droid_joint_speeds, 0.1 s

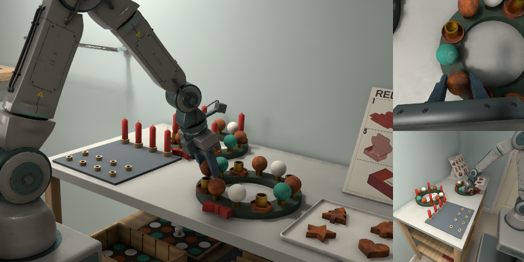R joints 12 16 -8 123 8 17 -8, 519 -163 53, 38 -13 -92, -33 -94 0, 42. Torso joints 395. Base. Camera -449 -787 491, 79 55 -28, 58 -82 3

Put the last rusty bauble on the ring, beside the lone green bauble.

[0.03, 0.04, 0.03, 0.02, 0.02, -0.06, -0.03, 0.66, 0.000, 0.000, 0.000, 0.00]
